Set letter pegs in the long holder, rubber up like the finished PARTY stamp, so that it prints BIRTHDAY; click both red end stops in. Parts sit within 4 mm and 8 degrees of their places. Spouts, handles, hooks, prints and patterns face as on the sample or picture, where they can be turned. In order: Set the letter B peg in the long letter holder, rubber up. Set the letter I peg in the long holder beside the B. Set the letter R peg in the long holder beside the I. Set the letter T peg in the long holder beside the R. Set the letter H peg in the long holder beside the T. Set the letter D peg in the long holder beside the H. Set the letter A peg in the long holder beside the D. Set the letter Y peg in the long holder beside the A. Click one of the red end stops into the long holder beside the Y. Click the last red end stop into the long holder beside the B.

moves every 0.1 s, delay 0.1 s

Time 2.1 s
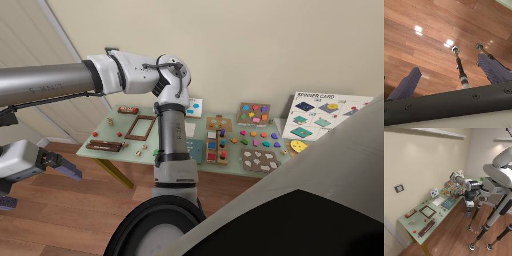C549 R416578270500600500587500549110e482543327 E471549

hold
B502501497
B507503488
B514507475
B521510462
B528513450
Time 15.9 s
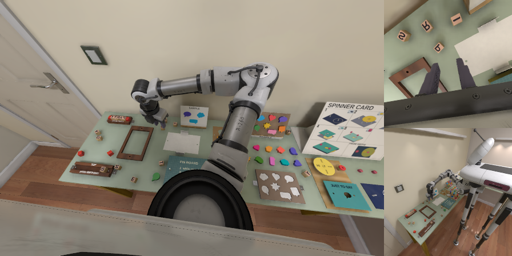C555 R458632348504599512593500464033e543555324 E507554

R532514528502488499500
R521515518
R510514508500498500500
R503508503
hold
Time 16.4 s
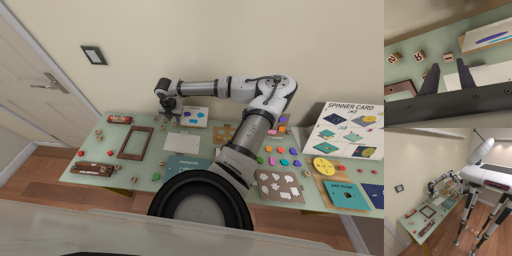C555 R472638360502599514598500482033e552559318 E507554

hold
hold
hold
R499504500500502500500
R499509499500503500500
R500516499e499512503
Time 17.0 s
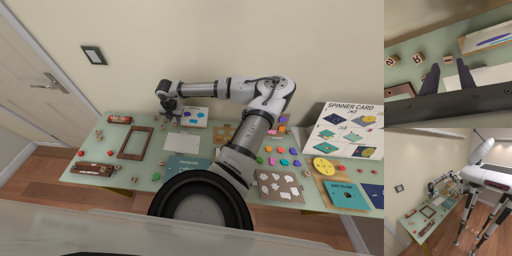C555 R472640360503599514598500480033e552560319 E507554

R500520499500501500500
R500518500
R499512500500500500467
R500506500
R500503500
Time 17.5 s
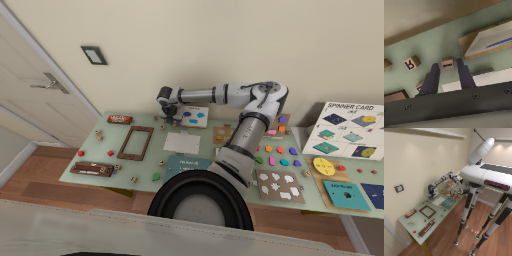C555 R472648360503599514598500479033e552565320 E507554

hold
hold
hold
hold
hold
hold
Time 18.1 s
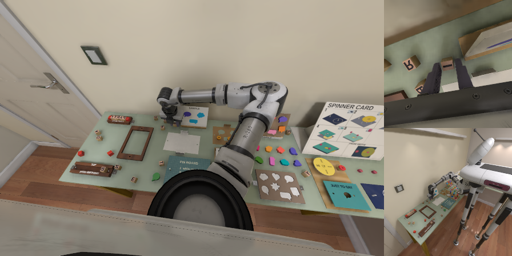C555 R472648360503599514598500479021e552566320 E507554

hold
hold
R500493500
R499484500
R495472496500502500500
R489465491500504500500
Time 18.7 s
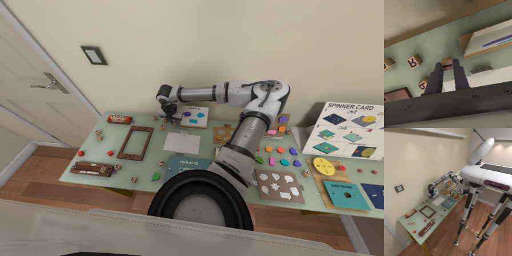C555 R471644360503599514598500479020e552564320 E507554

R477465482500509500500
R466472473500514500500
R459481467500519500500
R458488466500523500500
R458494466500525500500
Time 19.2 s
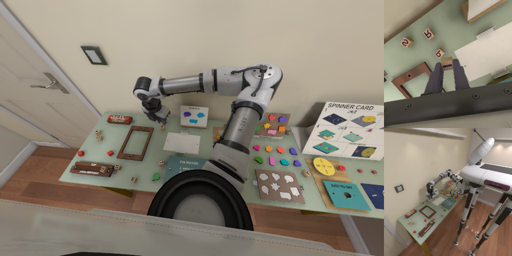C555 R456629348506599514590500457020e543555324 E507554

R457497466500525500500
R457499466500525500500
R457500466500526500500
R458500466500526500500
R458500466500525501500
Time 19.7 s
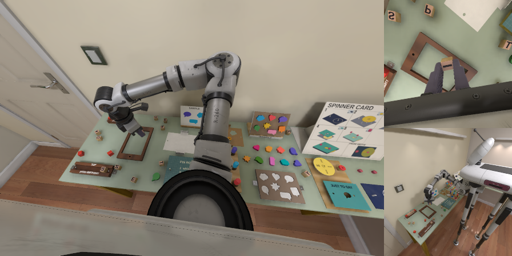C555 R434628330512599509562500421020e518552332 E507554

R457500466500525501500
R457500465500525501500
R457500465500526500500
R457501466500525500500
R457504465500524500500
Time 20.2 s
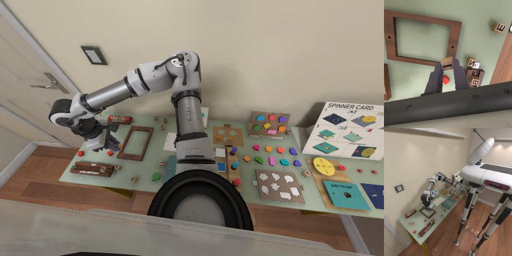C555 R412628312515599503521500402020e492552335 E507554

R457508465500522501500
R460515468500517501500
R466520474500512501500
R478520483
R490516492
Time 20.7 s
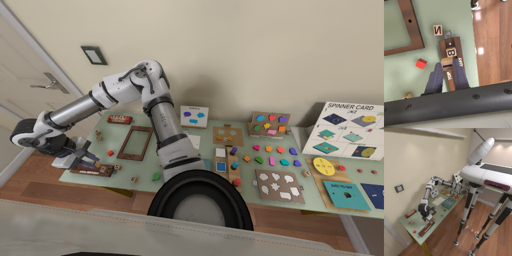C555 R392635296515599498490500400020e467556330 E507554

R497510498
R500504500500500500500
hold
hold
hold
R501504500
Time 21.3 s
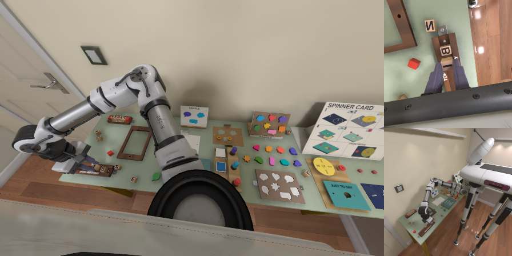C555 R391639295515599498490500401020e464559329 E507554

R501508500
R501511500
R501511500
R501510500
R501509499
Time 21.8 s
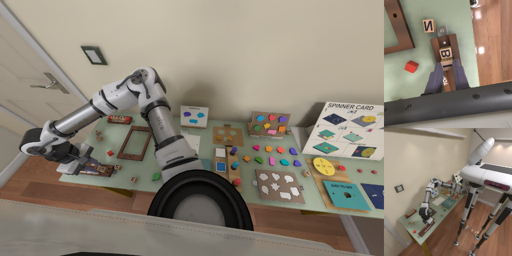C555 R391643295515599498490500401020e463561330 E507554

R500509499
R500509500
R500507500
hold
hold
R500502500500500500513
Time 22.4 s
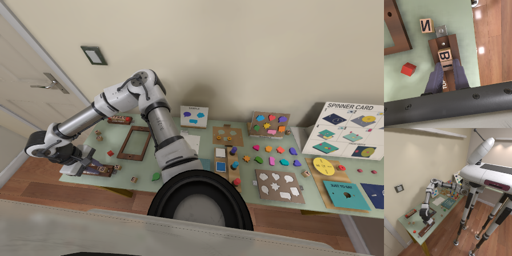C555 R391646295515599498490500401020e463563330 E507554

R500501500
R500500500
hold
R500499500
R500497500500500500496
R500491500
R501485502
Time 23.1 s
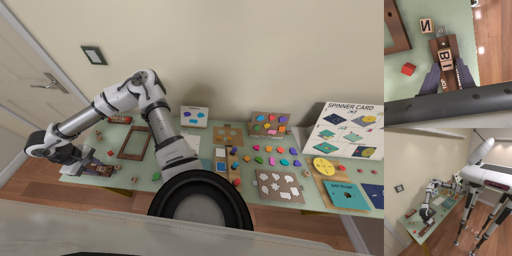C555 R391645295515599498490500401033e463562330 E507554

R507477508501499500500
R516472516
R528475530502499501500
R538483541502499502500
R543491547503498503500
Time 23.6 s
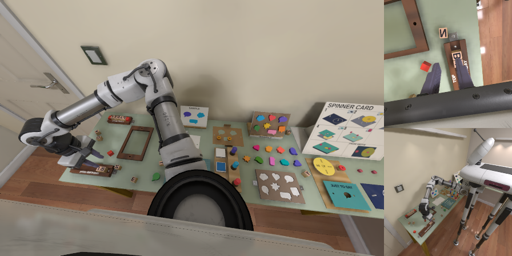C555 R398634301514599500491501400029e472555332 E507554

R544496548504497503500
R544499548505497502500
R544500548505497502500
R545500548504498503500
R545500548504498503500
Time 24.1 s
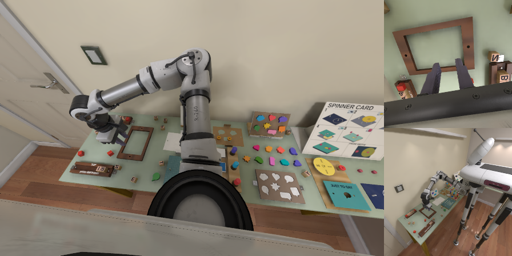C555 R420632326509599508496508400029e502550334 E507554

R544500548505497503500
R544500548505497503500
R544502548504497503500
R543505547504498503500
R539511542503499502500
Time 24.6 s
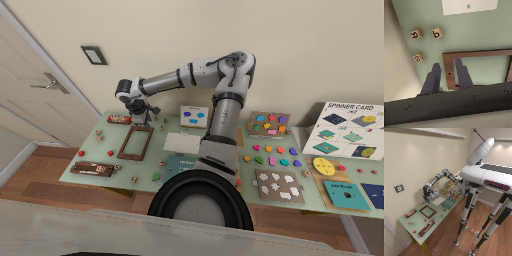C555 R443632351502599515500515401029e529550329 E507554

R533515535502499501500
R521517523
R510515511
R503509503
hold
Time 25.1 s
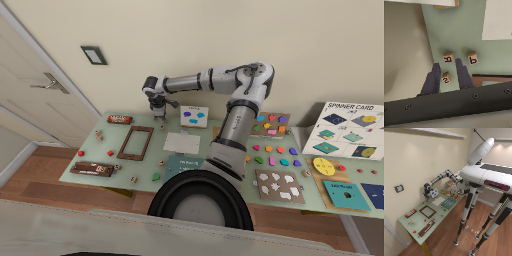C555 R457639366500598518501518402029e539555326 E507554

hold
hold
hold
R500504501
R500510502
R500517503
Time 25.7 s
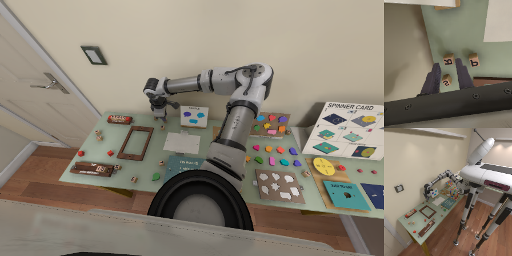C555 R458641367500598519501519402029e539556326 E507554

R500521503
R500518503
R500513502
R500506498497500500500
R500501495493500500500
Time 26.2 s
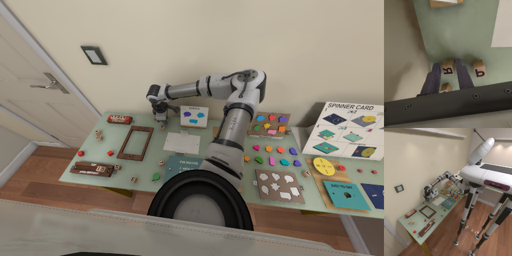C555 R458649368500598518501518402029e538561327 E507554

R500498493491500500500
R500497493491500500471
R500499495
hold
hold
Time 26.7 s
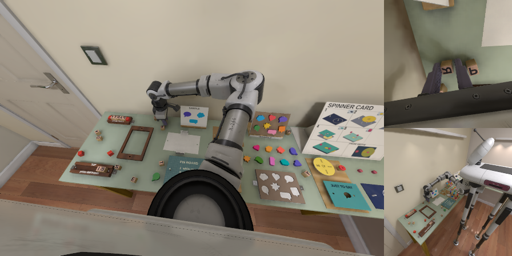C555 R458648365500600506501506400021e538562328 E507554

hold
hold
R500493500
R499485499
R498473494500497500500
R496465486499493500500
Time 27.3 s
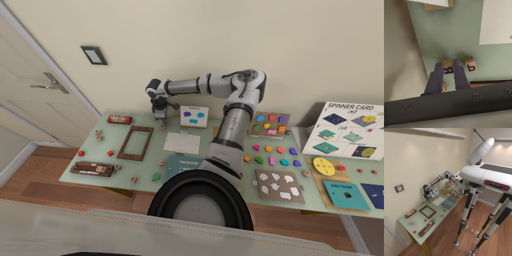C555 R457644365500600506501506400020e538561328 E507554

R492466473499485500500
R489474461499477500500
R487483457499470500500
R486489459499466500500
R485493461499464500500
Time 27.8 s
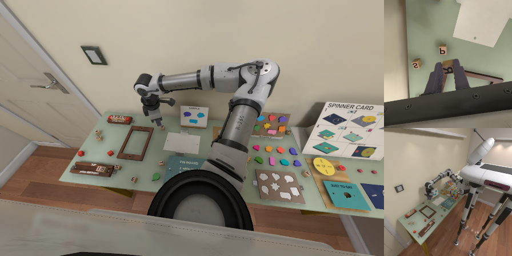C555 R453630348498600505538506408020e540553324 E507554

R485496461499464499500
R483497462499463499500
R482498464499463499500
R480499466499463499500
R479500468499463499500
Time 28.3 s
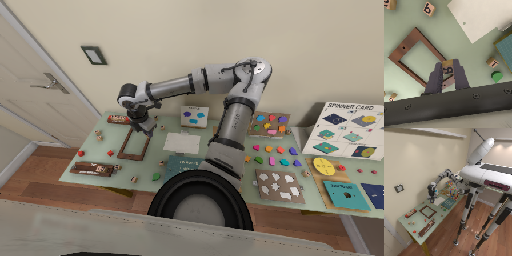C555 R444629328497600502587504450020e536553326 E507554

R476500469499462500500
R474500471499462500500
R472500473500462499500
R471500475500462499500
R469500477500462499500
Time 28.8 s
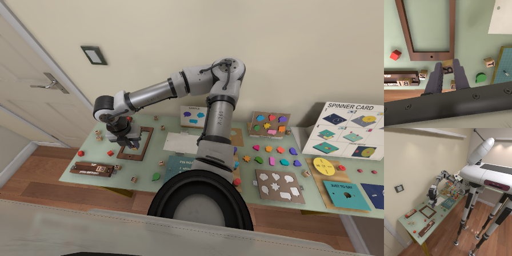C555 R431629313498600500599502517020e522555332 E507554

R468500480500463500500
R465500481500463500500
R464501483500463500500
R463501485501463499500
R462502486501463500500
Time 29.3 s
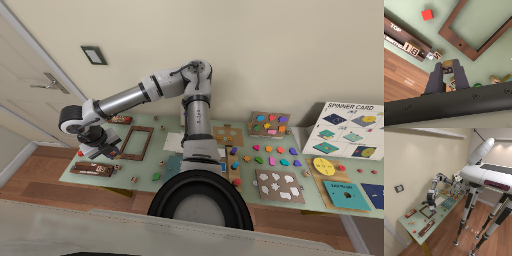C555 R413629303499600499567502575020e500559336 E507554

R459504487501465500500
R457508488500468500500
R456513489500474500500
R460517490500481501500
R473518493501490501500
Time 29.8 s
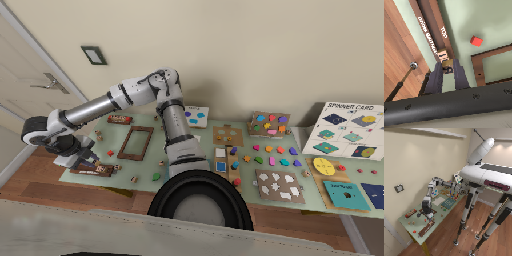C555 R392633297500600499517501599020e476564334 E507554

R487516497501496501500
R496510499
hold
R500500500
hold
hold
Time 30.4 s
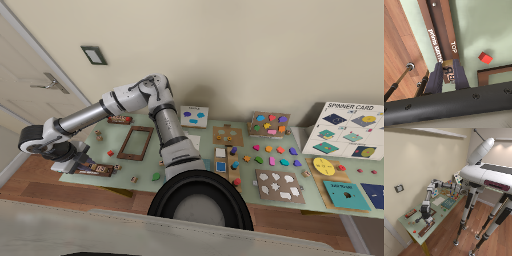C555 R386638295499600500511500599020e469568333 E507554

R500502500
R500504500500501500500
R501508500500502500500
R501511500
R501510500500501500500
R501507500
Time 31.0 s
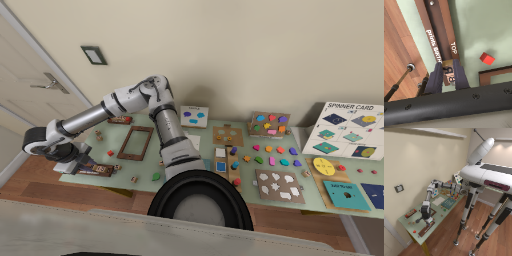C555 R387641295499600500513500599020e469569333 E507554

R501506500
R501507500
R500509500
R500512500
hold
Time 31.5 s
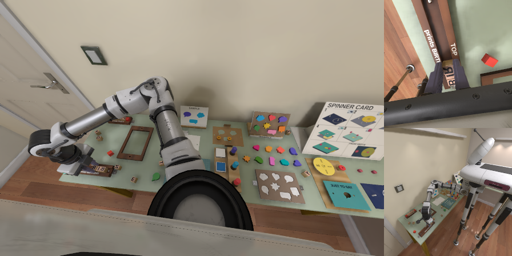C555 R387644296499600501513500599020e468570333 E507554

R500512500499500499500
hold
hold
R500506500
R500500499
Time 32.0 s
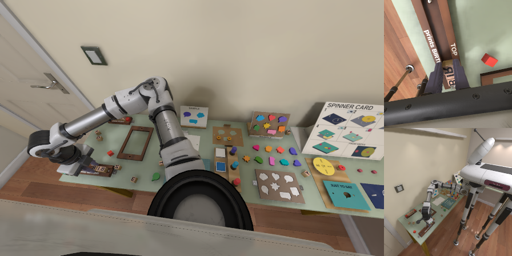C555 R386644296500600501513499599020e468570333 E507554

R499499499
R498499499
R499502499
R501505499
hold
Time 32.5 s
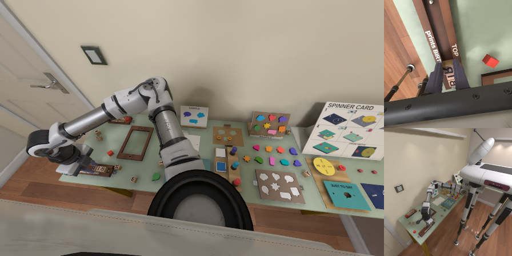C555 R386644295500600500513500599020e468570332 E507554

R501502500
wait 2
R500505500
R500508500
R500507500
R500506500
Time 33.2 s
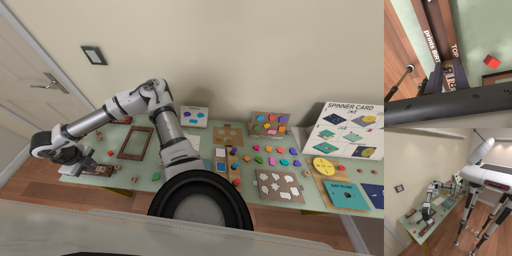C555 R387646295500600500513500599020e468571333 E507554

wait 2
R500503500500500500513
R500501500
R500500499
hold
R500499500
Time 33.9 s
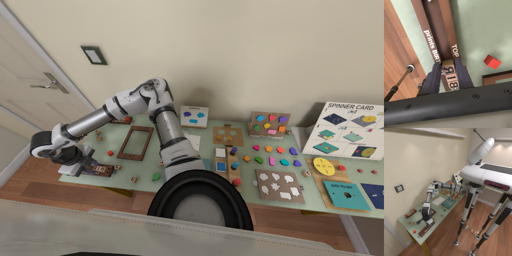C555 R387646295500600500513500599033e468571333 E507554

R500497501
R500492501
R501486500
R508480501500502500500
R517476502500505499500
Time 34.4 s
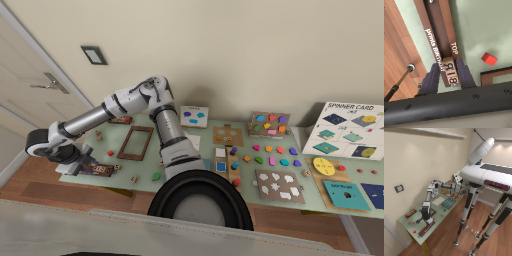C555 R387641295500600500513500599033e468569333 E507554

R531479505500511498500
R542485505499517498500
R548492506499523497500
R548496506498526497500
R548498506498527497500
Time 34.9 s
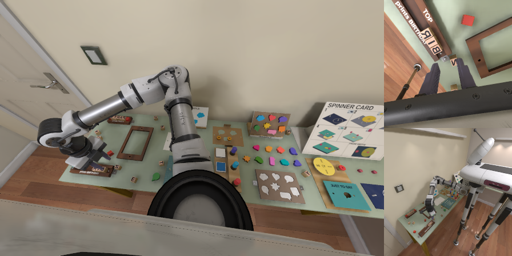C555 R406633297503600499540500592033e484563336 E507554

R548499506498527497500
R548500506498527497500
R548500506497527497500
R547500506497526497500
R547501505497526498500
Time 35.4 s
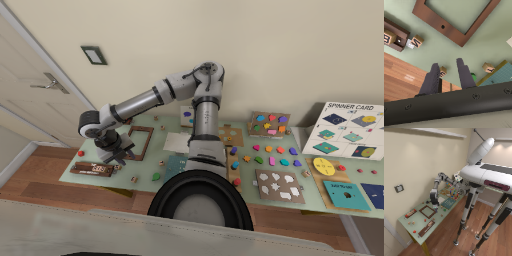C555 R431633301505600493579501562033e509560336 E507554

R547502505497526498500
R547503506497525498500
R544507505498520499500
R539511504499514499500
R527512503499507499500
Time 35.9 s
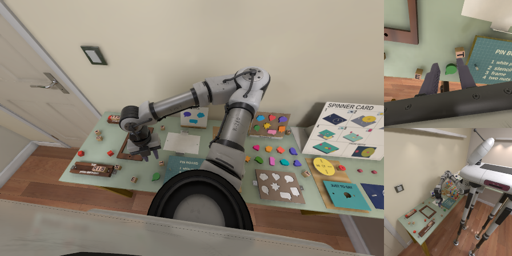C555 R455635303503599486597501525033e538559327 E507554

R514511502
R505508501
R501503501500500500500
hold
hold
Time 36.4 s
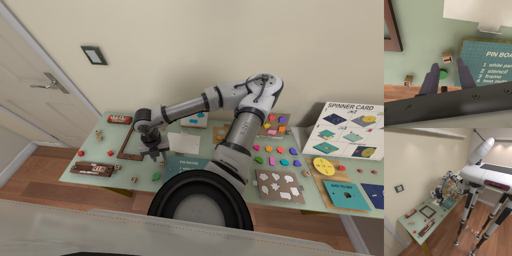C555 R460639304503599485598500520033e546561323 E507554

hold
R500504499
R500509498500501500500
R499516498
R499521499
R500518500
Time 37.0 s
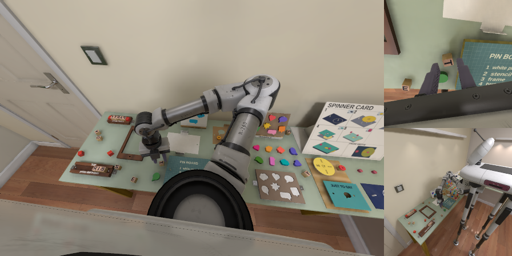C555 R460644303503599485598500520033e546563323 E507554

R500512500500500500467
R500506500
R500503500
hold
hold
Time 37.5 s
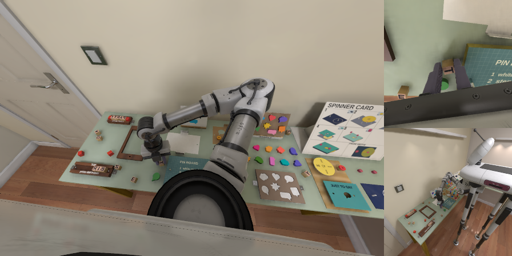C555 R460648303503599485598500520021e545566325 E507554

hold
R500492500
R499483500
R497467500500498500500e500487497
R492455500500495500500
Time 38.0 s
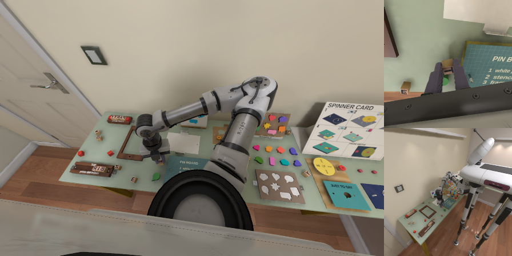C555 R460644303503599485598500520020e545564324 E507554

R480450501500490500500
R468453501500484500500
R456462501500479500500
R449472500500476500500
R445482499500475500500
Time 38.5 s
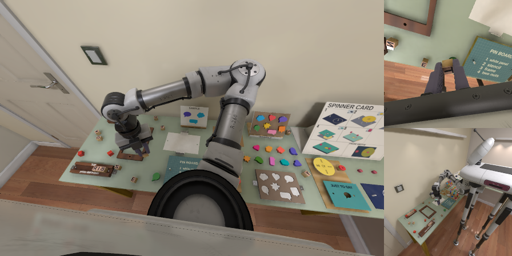C555 R445621304506599487590500544020e533555328 E507554

R444489498500475500500
R443495497500476500500
R443498495500476500500
R443500493500476500500
R443502492500476501500
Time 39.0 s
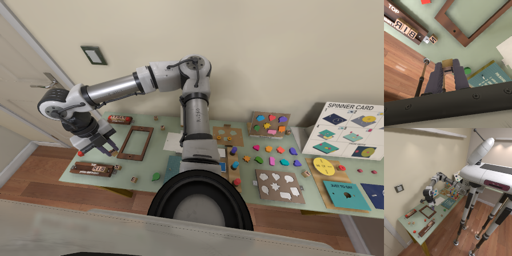C555 R416617302512599490562500579020e499555336 E507554

R443505491500476501500
R444510489500476501500
R449518489501477500500
R455526490501479501500
R470536494500484501500
